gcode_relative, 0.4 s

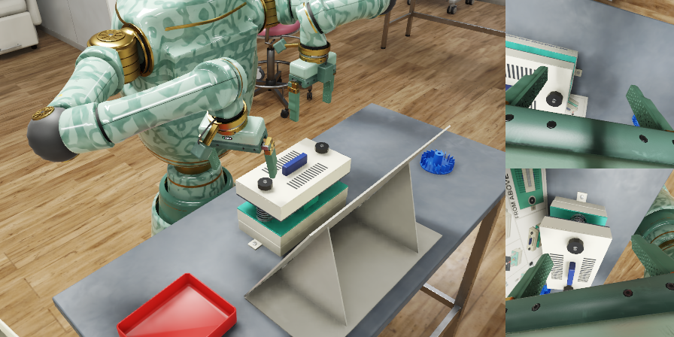R 465 -216 1006, -6 27 -96, -91 -41 -6, 110. L 407 63 1007, 0 0 -100, 0 100 0, 110. Base. Camera 1017 -725 1536, -59 57 -58, 71 70 -3

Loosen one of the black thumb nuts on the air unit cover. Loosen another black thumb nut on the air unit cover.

T1 G91 G1 X8.4 Y22.2 Z20.0 A-8.8 B1.9 C-20.8 S110.0
